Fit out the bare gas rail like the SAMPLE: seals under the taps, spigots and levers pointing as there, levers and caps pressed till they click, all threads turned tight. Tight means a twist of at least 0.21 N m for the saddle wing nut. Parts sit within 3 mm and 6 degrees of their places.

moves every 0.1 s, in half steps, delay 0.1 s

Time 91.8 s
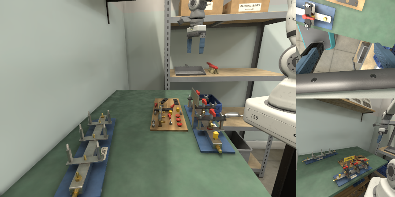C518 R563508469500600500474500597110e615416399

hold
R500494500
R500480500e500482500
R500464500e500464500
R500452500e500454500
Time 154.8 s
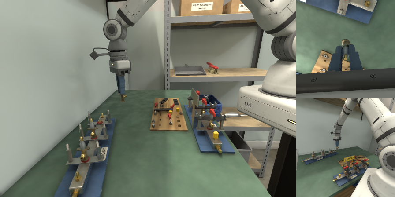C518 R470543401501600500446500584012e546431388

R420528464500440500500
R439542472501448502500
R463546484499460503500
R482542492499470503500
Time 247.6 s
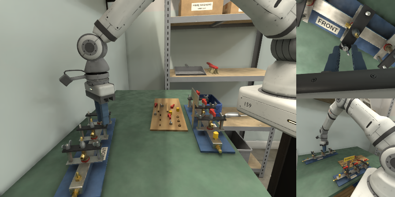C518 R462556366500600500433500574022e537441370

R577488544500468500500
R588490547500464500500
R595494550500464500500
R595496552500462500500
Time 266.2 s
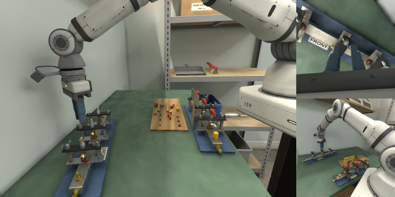C518 R446552365500600500431500572016e529455370

R569480567500474500500
R578496573500474500500
R579504575500474500500
R579510575502474499500
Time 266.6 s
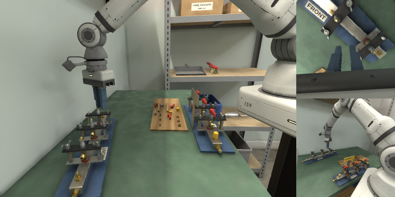C518 R460549379500600500419500558015e538440377

R578512573502474499500
R578516573501474497500
R578520573499474498500
R575522573500474500500
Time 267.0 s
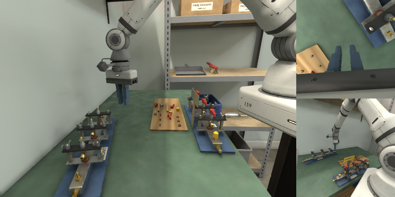C518 R477552395500600500409500541015e545431385

R575524573500474500500
R577526572502474499500
R573528569502474499500
R565528562500476500500
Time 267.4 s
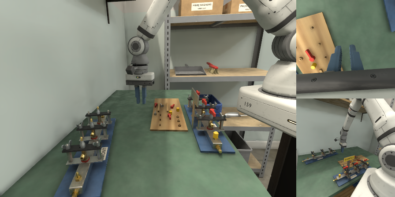C518 R493558411500600500403500523015e551427394

R555526554500480500500
R544524542502484499500
R533520530502488499500
R521516518500492500500
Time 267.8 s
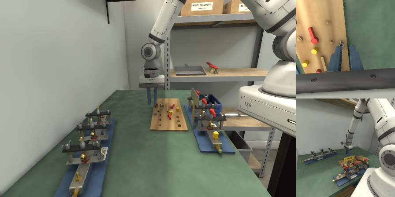C518 R504563421500600500400500509015e553427401

R513514511500496500500
R506508506
R502504503502498499500
hold
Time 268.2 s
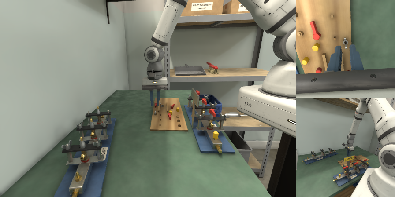C518 R507566423500600500400500506015e553428404

hold
hold
R500506500
R500514500498502501500
R501522502
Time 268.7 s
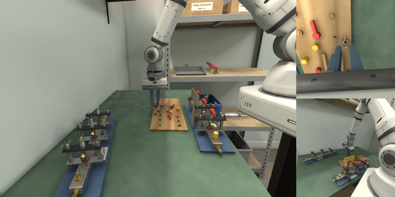C518 R507566423500600500400500505015e553429404

R501526502500502500500
R501528502
R500524500
R500518500
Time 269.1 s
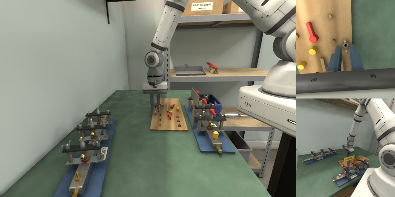C518 R507572424500600500400500506015e550432405

R502512499
R500506500
R500504500
hold
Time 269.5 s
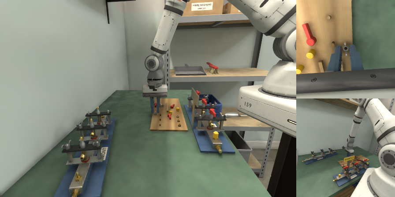C518 R507575424500600500400500506015e548434406

hold
R500500500500500500485
hold
hold
hold
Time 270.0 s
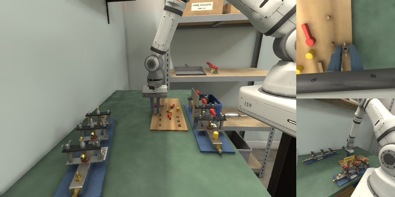C518 R507575424500600500400500506010e548434406

hold
hold
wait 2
R495488496
R485476490500498500500
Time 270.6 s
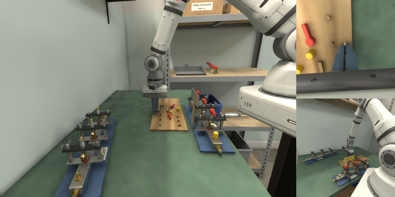C518 R507575424500600500400500506002e548434406

R466466476500496500500
R446462464500494500500
R429460455500492500500
R422458450500490500500
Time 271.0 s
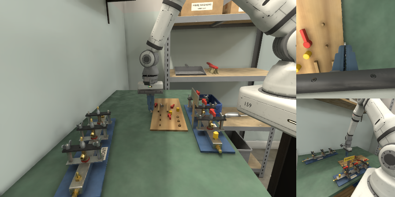C518 R500569419500600500400500504002e548432401

R417456446500490500500
R414458445498492501500
R414460445498492501500
R417462446500490500500
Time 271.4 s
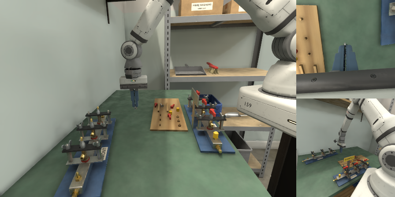C518 R482559408500600500400500497002e545433393

R424466451500492500500
R433474457500494500500
R447484467498494501500
R460492474
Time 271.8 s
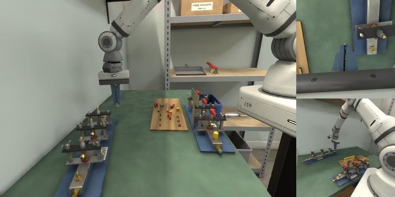C518 R466552397501600500400501491002e540438387

R471498482
R482502489500498500500
R491504496
hold
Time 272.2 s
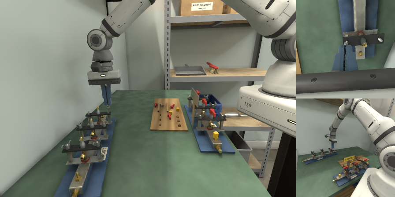C518 R459552393501600500401500489002e537442385

hold
R502500499
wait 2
R500500500
R500502500
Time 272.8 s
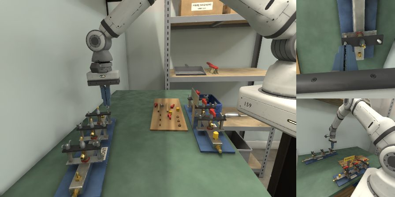C518 R459552393500600500401500489002e536442385

R500504500
R500506500
R501506502
R501508502
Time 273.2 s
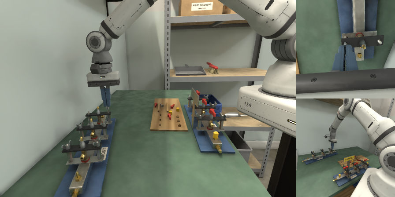C518 R459553393500600500401500489002e536443385

R500510500
R500510500
R500510500
R502508499
